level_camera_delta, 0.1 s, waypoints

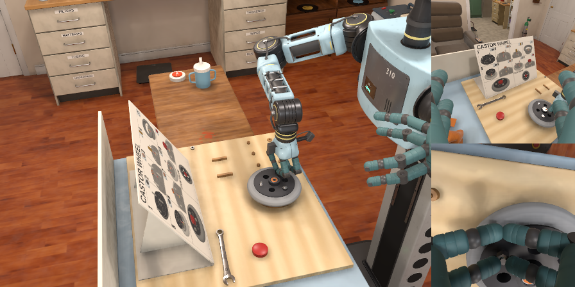R 163 884 977, 0 100 0, 34 1 -94, 0, tips 19 -7 109, 19 7 108, -19 10 108, -19 -10 109. L 267 496 606, -88 28 38, 37 -11 92, 112, tips 19 66 131, 19 -66 131, -19 -66 131, -19 66 131. Base. Camera 942, -3 62 79, 100 4 0

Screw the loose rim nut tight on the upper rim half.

R498501483500611499500t500501499i500499499m500497499r500503499 L500500500500500500500 B500500501
